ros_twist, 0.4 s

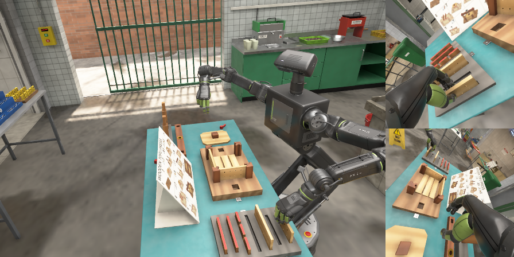R 403 -272 257, 0 0 -100, 50 87 0, 46, tips 15 16 124, 24 77 125, 6 77 125, -10 40 66, -21 39 59. L 389 430 71, 0 0 -100, -97 25 0, 10, tips 15 -34 124, 24 -59 126, 6 -59 126, -10 -41 66, -21 -39 60. Base. Camera 938 972 903, -29 -82 -49, -93 36 -6

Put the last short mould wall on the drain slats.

right_twist: {linear: {x: 0.000, y: 0.000, z: 0.000}, angular: {x: 0.00, y: 0.00, z: 0.00}}
right_gripper: {position: 0.046}
right_thumb: {thumb_x: 0.000, thumb_y: 0.000, thumb_z: 0.000}
right_index: {index_x: 0.000, index_y: 0.000, index_z: 0.000}
right_middle: {middle_x: 0.000, middle_y: 0.000, middle_z: 0.000}
right_ring: {ring_x: 0.000, ring_y: 0.000, ring_z: 0.000}
right_little: {little_x: 0.000, little_y: 0.000, little_z: 0.000}
left_twist: {linear: {x: 0.000, y: 0.000, z: -0.005}, angular: {x: 0.00, y: 0.00, z: 0.00}}
left_gripper: {position: 0.000}
left_thumb: {thumb_x: 0.001, thumb_y: -0.011, thumb_z: -0.004}
left_index: {index_x: 0.000, index_y: 0.010, index_z: -0.001}
left_middle: {middle_x: 0.000, middle_y: 0.010, middle_z: 0.000}
left_ring: {ring_x: 0.000, ring_y: 0.000, ring_z: 0.000}
left_little: {little_x: 0.000, little_y: 0.000, little_z: 0.000}
cmd_vel: {linear: {x: 0.000, y: 0.000}, angular: {z: 0.000}}
